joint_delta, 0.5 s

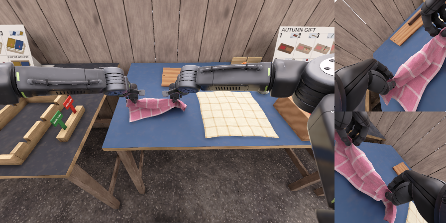R joints 103 25 -111 96 62 -53 69, 592 -29 78, 5 1 -100, 96 27 5, 0, tips 14 38 102, 18 49 105, 4 50 104, -10 45 102, -23 46 92. L joints 109 40 -117 105 58 -56 78, 585 142 81, 6 0 -100, -100 4 -6, 1, tips 14 -36 102, 18 -48 105, 3 -50 104, -10 -46 102, -24 -48 92. Torso joints 611. Base. Head 0 46. Camera 135 0 482, 69 0 -72, 0 -100 0

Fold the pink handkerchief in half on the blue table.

R513500512490528491474501t500507497i500492497m500497499r500500500l500501500 L524497498490532501479499t501493497i500506498m500502499r500500500l500500500 T501
